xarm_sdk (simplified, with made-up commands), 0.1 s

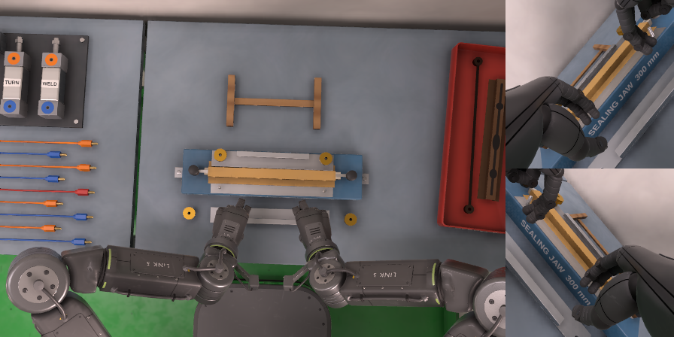R 421 -65 79, 13 4 -99, 96 26 14, 22, tips 12 22 104, 20 57 106, 5 57 105, -9 34 56, -18 33 50. L 420 67 79, 14 -4 -99, -96 26 -14, 23, tips 12 -21 105, 20 -57 106, 5 -57 105, -8 -34 56, -18 -33 50. Base. Camera 404 35 1240, 11 1 -99, 3 -100 0
right.set_servo_cartesian([421.0, -64.8, 79.0, 172.0, -0.2, 105.3])
right.set_gripper_position(237)
right.move_thumb(12.5, 21.6, 104.4)
right.move_index(19.8, 56.6, 105.5)
right.move_middle(5.0, 56.6, 105.3)
right.move_ring(-8.6, 33.7, 55.6)
right.move_little(-18.1, 32.9, 50.3)
left.set_servo_cartesian([420.0, 66.7, 79.2, -171.9, -0.2, -105.1])
left.set_gripper_position(242)
left.move_thumb(12.2, -21.5, 104.5)
left.move_index(19.9, -56.8, 105.8)
left.move_middle(5.3, -57.3, 105.1)
left.move_ring(-8.5, -33.5, 55.6)
left.move_little(-17.9, -32.6, 50.3)
base.move(0.0, 0.0, 0.0)

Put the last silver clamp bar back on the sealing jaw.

right.set_servo_cartesian([420.2, -64.4, 37.0, 171.9, -0.2, 105.2])
right.set_gripper_position(238)
right.move_thumb(12.6, 21.3, 104.7)
right.move_index(19.8, 56.8, 105.6)
right.move_middle(5.0, 56.8, 105.4)
right.move_ring(-8.7, 33.6, 55.9)
right.move_little(-17.9, 32.7, 50.5)
left.set_servo_cartesian([420.1, 66.8, 36.9, -172.0, -0.2, -105.1])
left.set_gripper_position(238)
left.move_thumb(12.2, -21.4, 104.5)
left.move_index(19.6, -56.6, 105.9)
left.move_middle(5.2, -56.7, 105.5)
left.move_ring(-8.6, -33.6, 55.8)
left.move_little(-18.2, -32.4, 49.8)
base.move(0.1, 0.0, 0.0)
